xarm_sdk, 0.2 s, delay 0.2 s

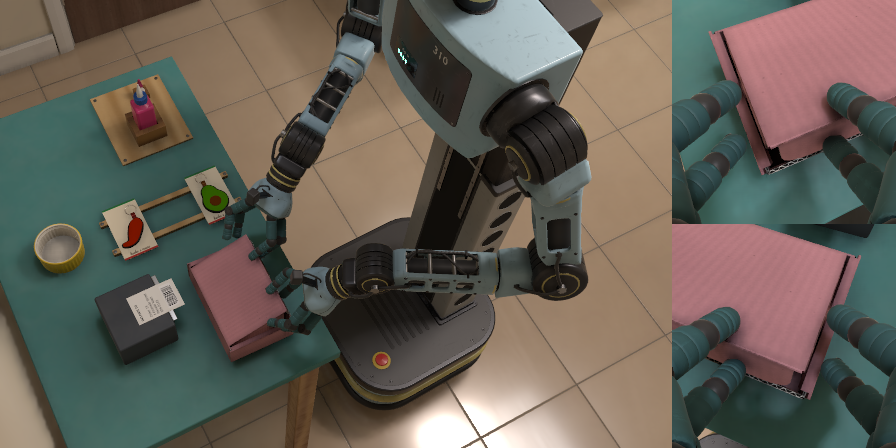R 428 -41 97, 68 26 -69, 33 -94 -2, 48, tips 18 -32 131, 19 32 131, -19 31 131, -19 -33 131. L 436 108 97, 64 -33 -69, -44 -90 2, 47, tips 18 32 131, 19 -32 131, -19 -32 131, -19 33 131. Base. Camera 757 658 1574, -30 -39 -87, -86 51 7
right.set_servo_cartesian([427.5, -40.6, 97.5, -178.3, -46.4, 18.3])
right.set_gripper_position(364)
right.move_thumb(17.6, -32.2, 131.1)
right.move_index(18.6, 31.8, 130.7)
right.move_middle(-18.6, 31.4, 131.1)
right.move_ring(-18.6, -32.7, 131.0)
left.set_servo_cartesian([435.8, 108.0, 97.4, 178.4, -46.2, -24.7])
left.set_gripper_position(360)
left.move_thumb(17.7, 31.8, 131.2)
left.move_index(18.6, -31.7, 131.0)
left.move_middle(-18.6, -31.9, 131.2)
left.move_ring(-18.6, 33.1, 130.8)
base.move(0.0, 0.0, 0.0)

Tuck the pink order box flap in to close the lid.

right.set_servo_cartesian([430.6, -40.4, 94.7, -182.3, -50.1, 22.2])
right.set_gripper_position(378)
right.move_thumb(16.7, -33.6, 131.2)
right.move_index(18.6, 32.2, 130.8)
right.move_middle(-18.6, 31.6, 130.7)
right.move_ring(-18.6, -31.8, 131.9)
left.set_servo_cartesian([438.9, 107.3, 93.8, 182.8, -50.0, -28.9])
left.set_gripper_position(384)
left.move_thumb(17.8, 34.0, 131.4)
left.move_index(18.6, -32.1, 131.5)
left.move_middle(-18.6, -31.7, 131.5)
left.move_ring(-18.6, 29.8, 130.4)
base.move(0.0, 0.1, 0.0)
